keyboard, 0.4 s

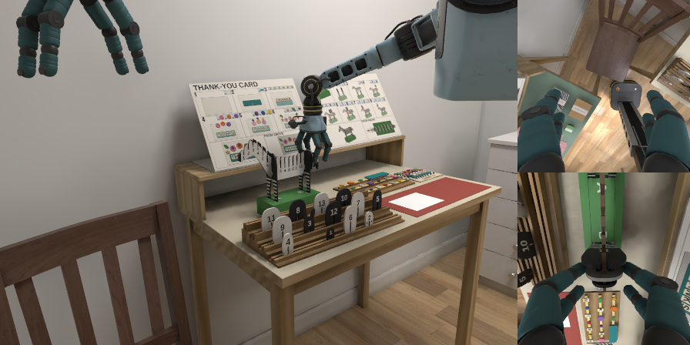R 163 264 1141, 0 100 1, -54 -1 84, 44, tips 19 -29 132, 19 31 132, -19 37 131, -19 -37 131. L -204 -20 458, 0 100 0, 45 0 89, 112, tips 19 66 131, 19 -66 131, -19 -66 131, -19 66 131. Base. Camera 427, -1 26 96, 100 4 0

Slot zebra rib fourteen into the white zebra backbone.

R> w1 x15 thumb 0 -6 0 index 0 6 1
